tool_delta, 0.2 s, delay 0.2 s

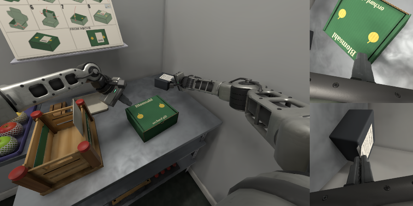R 128 417 715, -34 39 85, -40 -88 25, 3. L -121 358 406, 48 85 23, -43 45 -78, 0. Base. Head -24 41. Camera 505, 0 66 75, 100 0 0

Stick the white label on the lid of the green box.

R500501499502500499497 L498499501500500500500 B500500500
